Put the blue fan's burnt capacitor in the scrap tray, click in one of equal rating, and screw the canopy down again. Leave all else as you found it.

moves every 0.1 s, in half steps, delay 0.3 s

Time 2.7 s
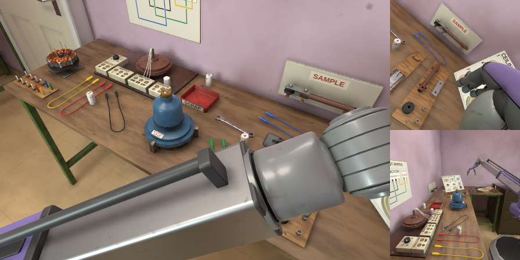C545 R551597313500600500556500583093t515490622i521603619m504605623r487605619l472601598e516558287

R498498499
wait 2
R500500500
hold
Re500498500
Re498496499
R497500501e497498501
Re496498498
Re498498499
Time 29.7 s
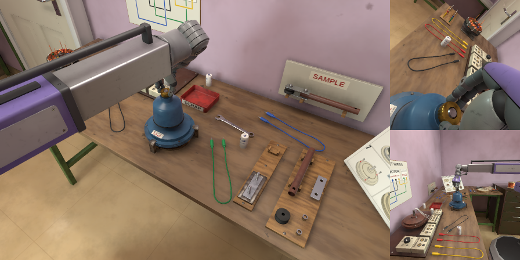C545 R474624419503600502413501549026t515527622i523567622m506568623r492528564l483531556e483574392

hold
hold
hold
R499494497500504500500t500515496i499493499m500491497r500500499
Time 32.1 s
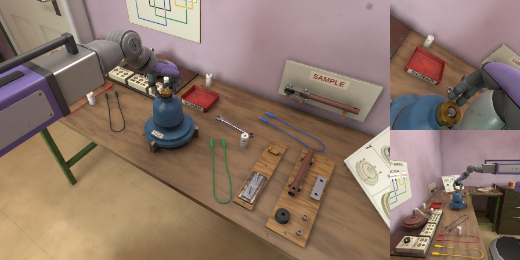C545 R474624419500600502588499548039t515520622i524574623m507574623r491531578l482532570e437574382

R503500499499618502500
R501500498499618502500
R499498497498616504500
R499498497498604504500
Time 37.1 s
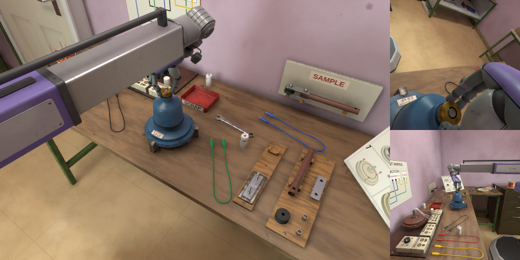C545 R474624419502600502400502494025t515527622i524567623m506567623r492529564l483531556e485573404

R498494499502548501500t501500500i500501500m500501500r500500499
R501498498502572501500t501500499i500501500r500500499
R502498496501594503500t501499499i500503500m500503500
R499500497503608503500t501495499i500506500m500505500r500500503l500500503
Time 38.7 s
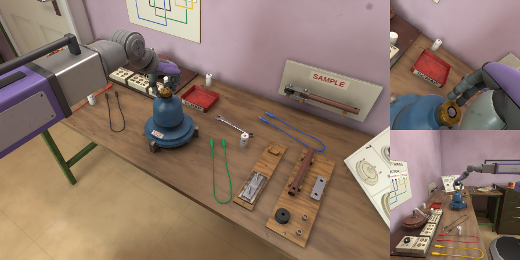C545 R474624419500600502582499557039t515521622i524574623m506574623r491531578l482532570e440574378

R501498498500618500500
R501498498499618502500
R501500498499618502500
R502500496499616502500
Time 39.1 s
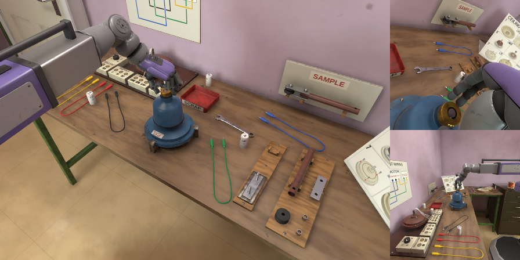C545 R475624419501600503597500477039t515521622i524574623m506574623r491531578l482532570e435574397

R501498498499604502500
R501498498498588504500
R502498496498552504500
hold
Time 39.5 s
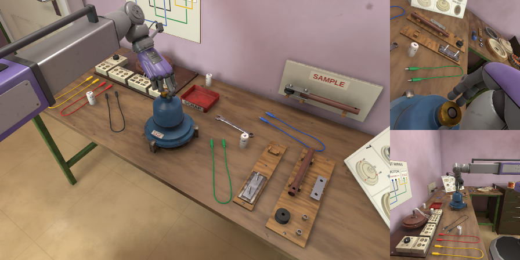C545 R474624419502600503552502414039t515521622i524574623m506574623r491531578l482532570e445574417

hold
hold
Rt500501500m500498500
Rt500505500i500496500m500495500
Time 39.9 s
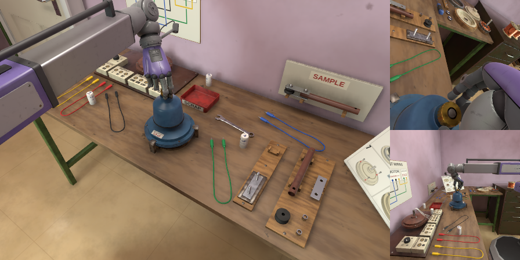C545 R475624419502600502531502405039t515521622i524574623m506574623r491531578l482532570e450573421

Ri500493500m500495500
Ri500497500m500495500
Rt500499500i499497500m500495500
Ri499497500
Rm500500499
Ri500497500m500500499
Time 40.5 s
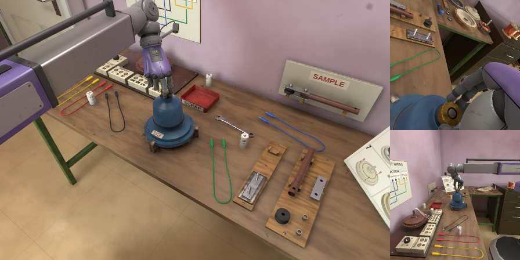C545 R475624419501600502531501405030t515523622i524568623m506568624r491531578l482532570e450574421

Rt501511498m500493498r500500498l501500499
Rt502522494i499492498m500487496r500499496l501499497
R498498499500494500500t502518495i499493498m500489497l502499496
R501498498501462498500t501518494i499492498m499489496r500499496l502499496
R501498498499424497500t501519494i499491498m499488496r500499496l502500496
R499498497499398497500t501520493i499490498m499487495r500499496l501499496
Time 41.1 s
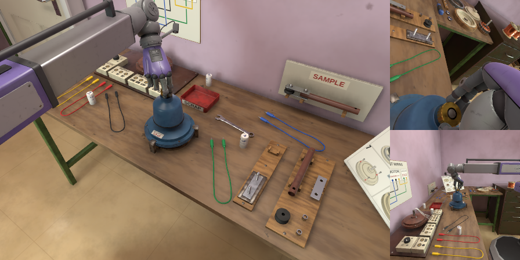C545 R475624419501600502532501405027t516525622i524567623m507567623r492530576l483531567e450574421

R499498497499388497500t501522493m500486495r500499496l501499496
R501496498499382497500t501524491i498488497m500485494r500499496l500499496
R501496498499382497500t502527489i498486496m500483493r500499496
R499496497499384497500r500499496
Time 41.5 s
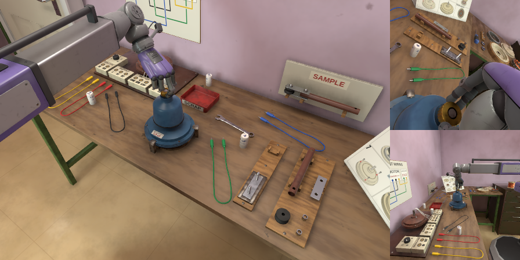C545 R475624419501600502583500444026t516526621i524567623m506567623r492529572l484530562e438574408

R499496497502384496500r500499496l500501498
R499496497502384496500r500500496
R499496497501382498500
R499496497501382498500
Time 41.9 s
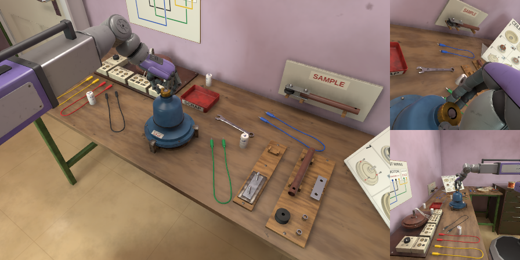C545 R475624419501600501597499524026t516526621i524566622m507567623r492528568l483530559e436574386

R502496496501382498500t501526490r500500497l501500500
R502496496501384498500
R501496498500384500500
R501496498500382500500
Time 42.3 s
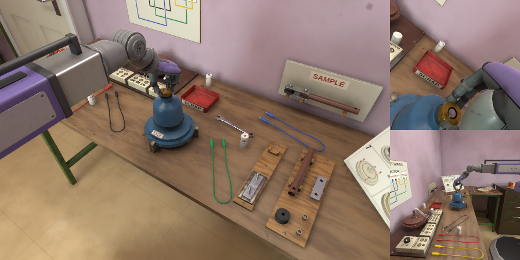C545 R474624419502600500547499588026t516526621i524567623m507567623r492528566l483531557e448574373

R501494498500382500500
R501494498500382500500
R501494498499382502500
R501494498497382501500
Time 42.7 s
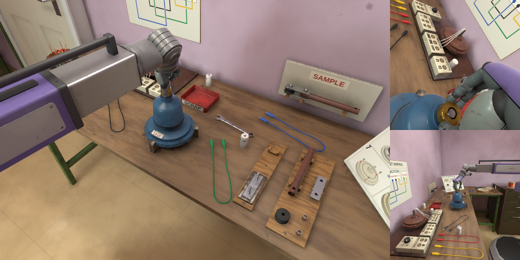C545 R474624419503600501467500594026t516526621i524566622m507567623r492528565l484531557e468574375

R501494498497384501500
R501494498496390500500
R501494498496402500500
R501494498497438501500
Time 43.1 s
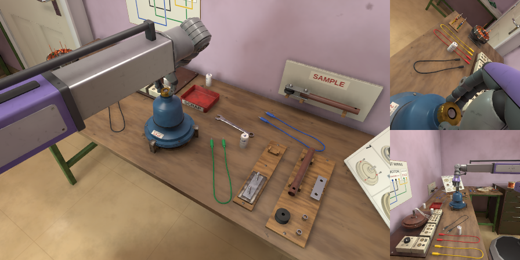C545 R474624419503600503408501539026t516526621i524566622m507567623r492528565l484531557e483573392

hold
hold
hold
R501494498500504500500t500514496i499494499m499491497r500500499
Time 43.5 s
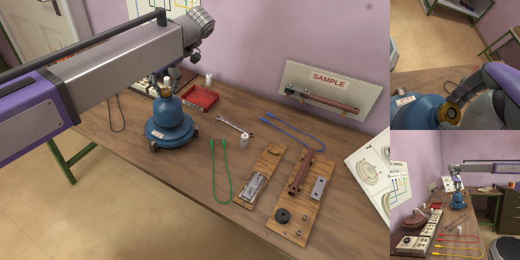C545 R474624419502600502400502493026t516526621i524566622m507567623r492528565l484531557e485573404

R501494498500508500500t500499500i500499500m500499500r500500501l500500499
R501494498500516500500i500501500m500501500r499500500l499500500
R501494498500526500500r500500499l500500501
R501496498500548500500t500500499i500501500m500500499r500500499l500500501
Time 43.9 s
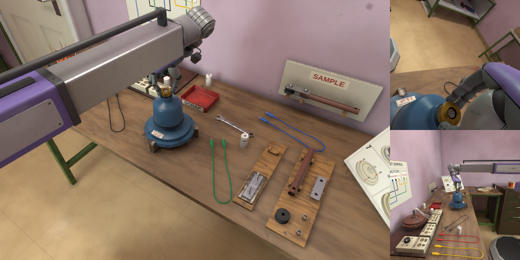C545 R474624419501600502400501496027t516525622i524567623m507568623r492528565l483531556e485573404

R499498497502570501500t500499500m500500499l501500500
R500498496504594502500t500495500i500504500m500505500r500500501l501500501
R500498496504608502500i499506500r500501506l500500502
R499498497504616502500t500497500m499504500l500501509
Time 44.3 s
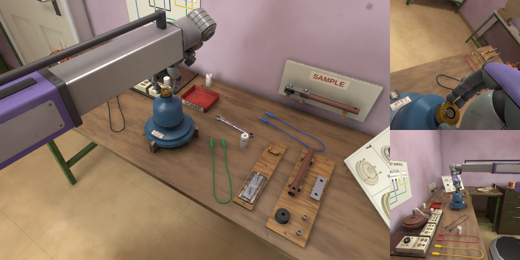C545 R474623419502600501404501528031t516524621i524569623m507569623r492528565l483530557e484573396

R499498497504618502500t499500500i500502500r499500506l499500507
R499498497504618502500r499502507l499501507
R499498497504616502500r499502505
R500500496504618502500r500502505
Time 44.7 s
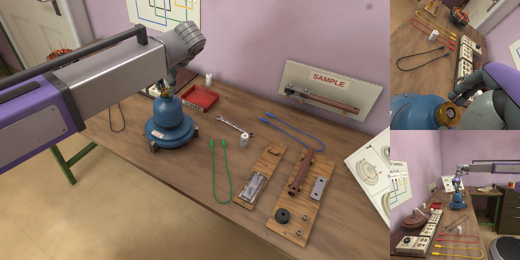C545 R475623419502600501453500588040t515520621i523575623m507574623r492529571l483531563e473573378

R499500497503618499500l500501505
R499498497503616499500l500501505
R498498499503616499500
R498498499502616501500
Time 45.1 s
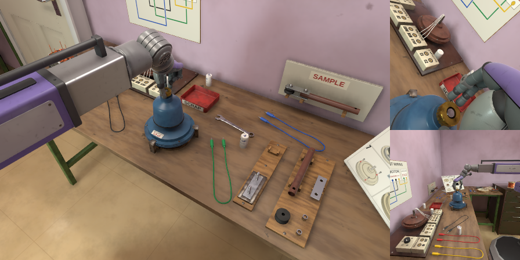C545 R475624419500600501534499594039t515521621i524574623m506574623r492531577l482531567e453574372

R500498500500616500500
R501498498500618500500
R501498498501620498500
R501498498500620500500
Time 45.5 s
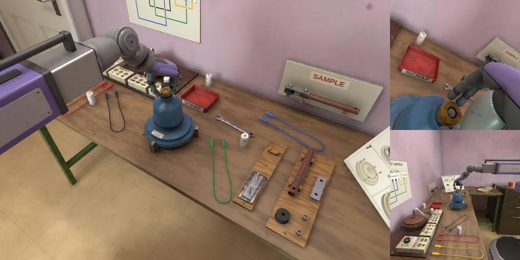C545 R474624419500600502592499540039t515521621i524574623m506574623r492531578l482532570e438574382

R501500498499618502500
R501500498499618502500
R502498496497616503500
R501498498498604504500
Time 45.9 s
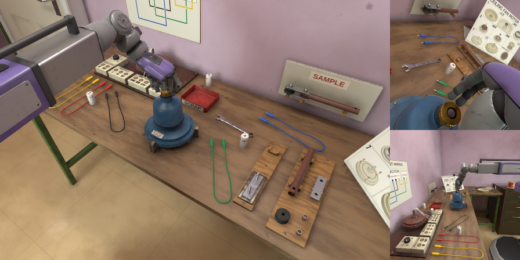C545 R474624419501600504591501458039t515521621i524574623m506574623r492531578l482532570e436574403

R501498498498586504500
R499498497497552501500
R499496497497522501500
hold
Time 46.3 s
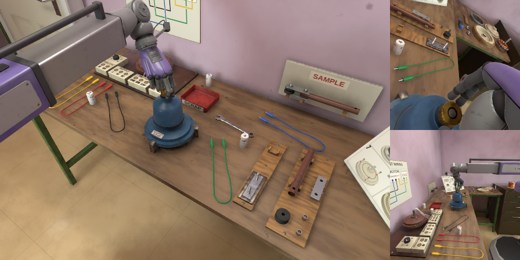C545 R475624419502600503540502408039t515521621i524574623m506574623r492531578l482532570e448573419

hold
hold
Rt500503500i500497500m500496500
Rt500506500i500496500m500495500
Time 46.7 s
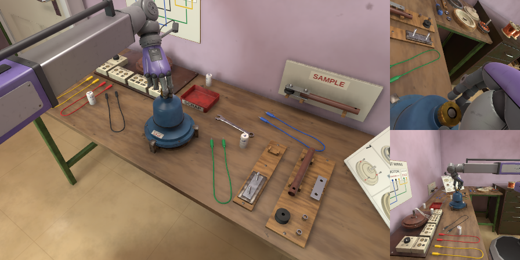C545 R474624419502600502530501405039t515521621i524574623m506574623r492531578l482532570e450573421

Rt500504500i500496500m500495500
Rt500503500i500496500m500495500
Rt500498500i500496500m500495500
Ri500496500m500499500
Rt501504500i499499500m500497499
Rt502516496i499493499m499491497r500499497l501500498
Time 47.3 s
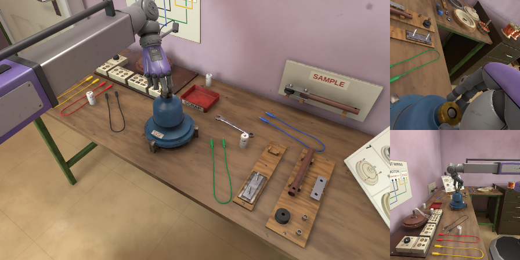C545 R474624419502600502531501405030t515524622i524569623m506568624r492531578l482532570e450573421

Rt503526491i498488497m499486494r500499496l501499496
Rt502520494i499490498m499488496l502499496
R502498496500478500500t502520493i498489497m500487495r500499496l502499496
R502498496500440500500r500499496l502500496
R499498497501408498500m500488496r500499496l501499496
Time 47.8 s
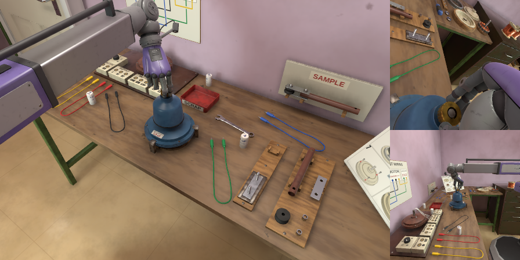C545 R474624419502600502531501405026t515526621i524567623m506567623r492530575l483531567e450573421

R499498497499392497500i499490498r500499496l501499496
R501498498499386497500t501523492i499488497m500487495r500499496l500499496
R501498498499384497500t501526491i498486497m500485495r500499496
R501496498500382496500t501528489i498485496m500484493r500499496
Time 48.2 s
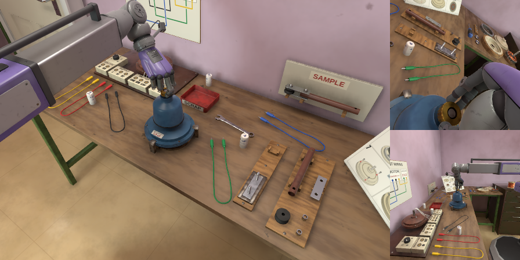C545 R474624419501600502577500436026t516526621i524567623m506567623r492529572l484530562e439574410

R501498498500384496500r500499496l500501498
R499498497499384497500r500500496
R499496497501384498500
R502496496501384498500
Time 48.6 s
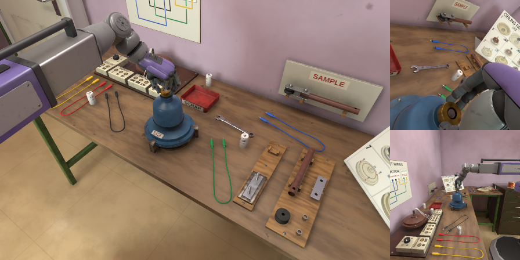C545 R474624419501600501599499514025t515526621i524566623m506567623r492528568l483530559e435574389

R502496496501384498500
R501496498501384498500m499483493r500501498
R501496498502384501500
R501496498500382500500
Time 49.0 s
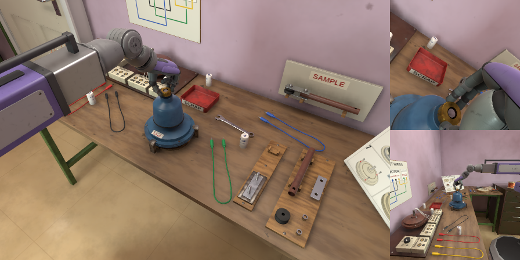C545 R474624419502600500556499583025t515527621i524567623m506567623r492528566l483531557e446574374

R501496498500382500500
R501496498500382500500
R501496498499382502500
R501494498497382501500
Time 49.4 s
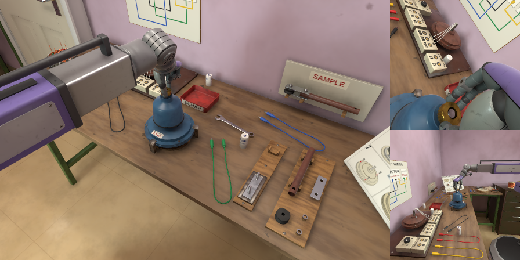C545 R474623419503600501477500597025t515527621i524566623m505567623r492529565l483531557e466573374

R501494498497382501500
R501496498496386500500
R501496498496392500500
R500494500496420500500
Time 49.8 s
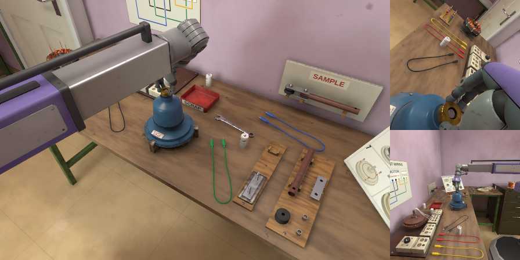C545 R474623419503600503412501548025t515527621i524566623m505567623r492529565l483531557e482573389

R500494500497460501500
hold
R501496498
hold
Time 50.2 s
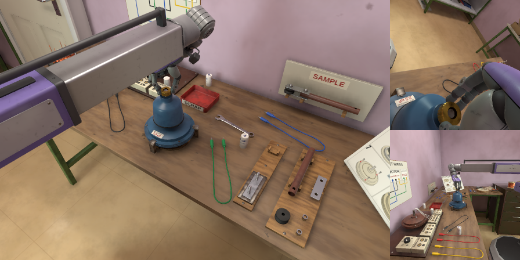C545 R474623419502600503400502494025t515527621i524566623m505566623r492529565l483531557e484572404

hold
R499492497
R499490497500502500500
R501490498500522500500t500525491i498487497m501486494r499500498
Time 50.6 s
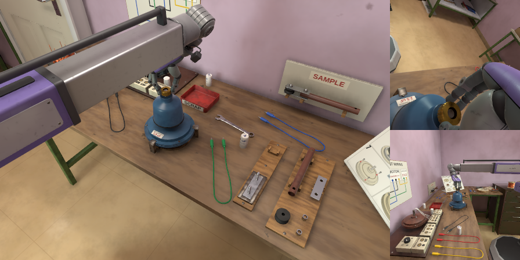C545 R474623419502600502400502494025t515527621i524566623m505567623r492529565l483531557e485572404

R501494498501548503500t499520494i498490498m501488496
R499496497501574503500
R499496497502594501500t500520493
R501496498504602502500t502523491i498488497m499486494
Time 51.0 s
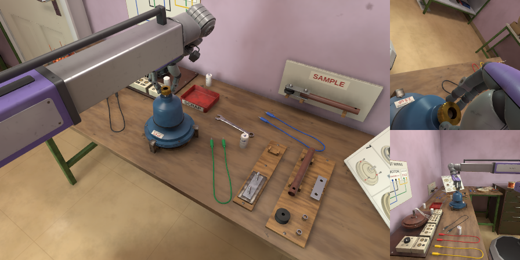C545 R474622419502600502400502510025t514527622i524567623m506567623r492529565l483531557e485572400

R501496498504602502500t503526490i498487497m499484494
R501496498504586502500t503528489i497485496m499483493
R500494500502566501500
R498482499503538499500
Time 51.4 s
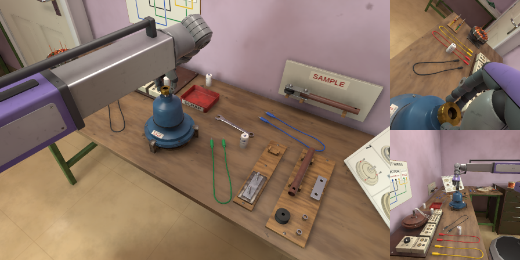C545 R474622419501600501430500571025t514527622i525566623m506567623r492529564l483531557e478572383

R494474504503516499500t503525491i498487497m500485494l501500500
R474484519500508500500t503523492i498489497m500486494
R454506534500512500500t502520493i498490498m500488495
R440534545500518500500t503522492i498490497m499487495
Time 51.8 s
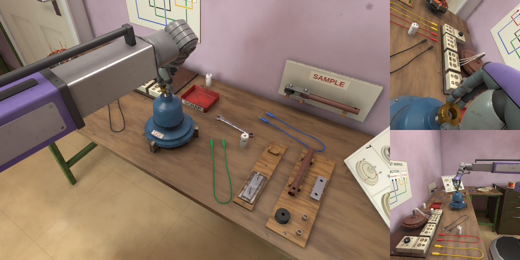C545 R474619420502600502456499590025t513526622i524566623m506567623r492529564l483531557e471570377

R437556548500522500500t503525491i498488497m499485494
R439568547500526500500t503528489i498486496m499484493
R441574544500530500500t504529488i498485496m500483493
R444576541500532500500
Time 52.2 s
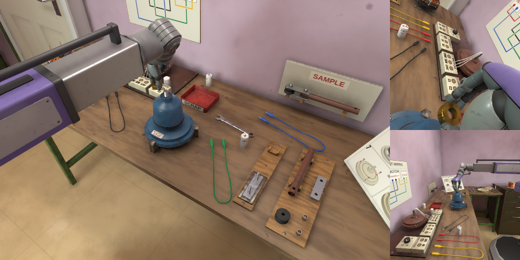C545 R463625429502600501467499594025t514526622i524566623m506567623r492528564l483531556e460575383

R444578541500532500500
R448582538501530503500
R451584537501528503500
R457588533500526500500
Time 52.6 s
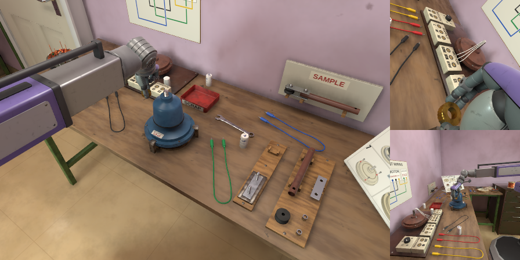C545 R452641438501600500488500599025t514527622i524566623m507567623r492528564l483531556e445588389

R461586528500522500500
R472576518500516500500
R485560509500510500500
R495542502
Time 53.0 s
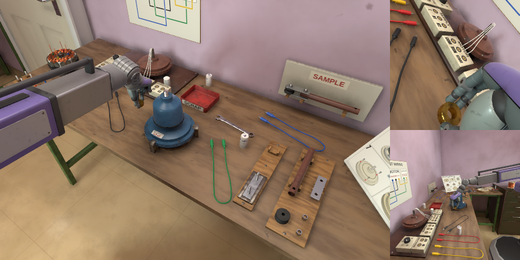C545 R443659446500600500507500600025t514527622i524566623m507567623r492528564l483531556e434604396

R498530499
R501516498
hold
hold
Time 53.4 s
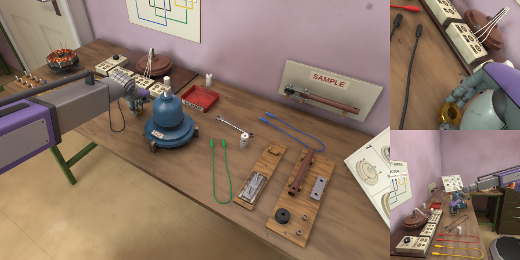C545 R441670447500600499512500599025t514527622i524566623m507567623r492528564l483531556e431612397

R501500498500502500500t503522492i498489497m499487495l500500501
R501500498500506500500t501508498i499496499m500496499r500500499l500500501
R499500497500506500500t500499500i500501500m500501500r500500501l501500500
R500500496500506500500r501500500l501500500
Ri500501500m500501500r500500499
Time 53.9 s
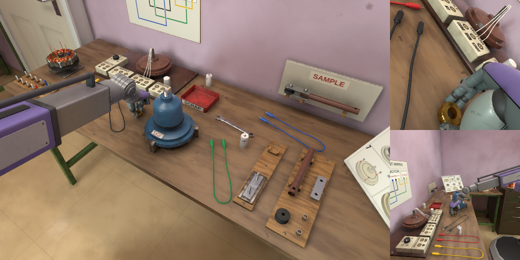C545 R441670447500600500513500599025t514526622i524566623m507567623r492528564l483531556e431613397

R501496498500504500500t500499500i500501500m500501500r500500499
R503476499500504500500t500498500i500503500m500503500
R505454498500506500500t500494499i500507500m500508499r499500503l500499503
R517432492500516500500t501492500i499510500m500509499r500499505l499500508
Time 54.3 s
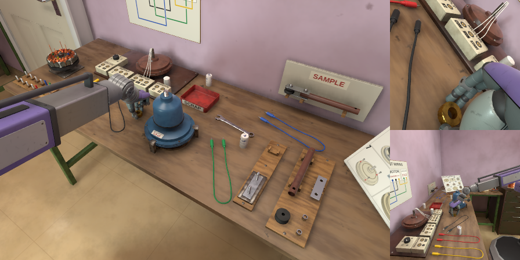C545 R440671447500600500516500599029t514524622i525568623m507569623r492528564l483531556e430613397

R530416487500530500500t501491500i499511500m500509499r499502509l500500507
R547410479500542500500i499506500r500501506l500502510
R558410473500552500500t500497500i500503500m499503500r500501504
R563412467501560498500r500501503
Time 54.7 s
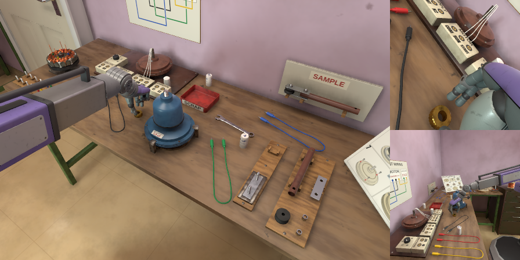C545 R443660446500600500525500597044t514518622i524576623m507577623r492528568l482530561e429602396

R564414461501564498500r499501503
R563416454501566498500l500501502
R563420447500566500500r499501502l500501502
R561424442498564499500r500501501
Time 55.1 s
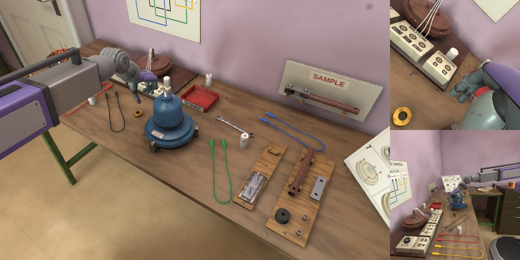C545 R454642441500600500559500581052t515514622i524581623m506581623r492530575l482532568e431587393

R559430437498558499500l500500502
R553444432498548499500
R545462435498536499500
R529498456498522499500
